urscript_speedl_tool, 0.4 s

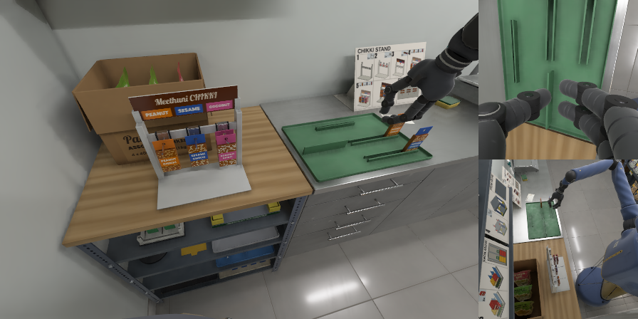R 476 338 552, -9 94 32, 22 34 -92, 8, tips 0 -20 177, 15 10 178, -15 11 178. Base. Camera 552, 0 70 72, 100 1 0

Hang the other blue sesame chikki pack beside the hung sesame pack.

speedl(in_tool([0.224, 0.026, 0.029, -0.04, 0.00, 0.00]), a=5)
rq_move(242)
set_thumb([0.000, 0.000, 0.000])
set_index([0.000, 0.000, 0.000])
set_middle([0.000, 0.000, 0.000])
set_base([0.000, 0.000, 0.000])
